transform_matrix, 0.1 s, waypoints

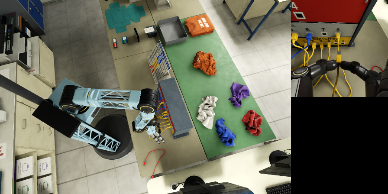R 249 -554 128, 38 -58 -72, -80 -60 6, 6, tips 0 -18 158, 30 126 156, 0 12 160, -30 119 162. Camera -26 -639 1659, 30 22 -93, 48 -88 -5
matrix: 0.466 -0.800 0.378 0.249 -0.553 -0.597 -0.581 -0.554 0.690 0.061 -0.721 0.128; gripper: 0.006; thumb: 0.000 -0.018 0.158; index: 0.030 0.126 0.156; middle: 0.000 0.012 0.160; ring: -0.030 0.119 0.162

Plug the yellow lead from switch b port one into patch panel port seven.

matrix: 0.475 -0.784 0.400 0.292 -0.542 -0.619 -0.568 -0.542 0.693 0.053 -0.719 0.124; gripper: 0.000; thumb: 0.000 -0.011 0.155; middle: 0.000 0.002 0.155; ring: -0.030 0.124 0.157
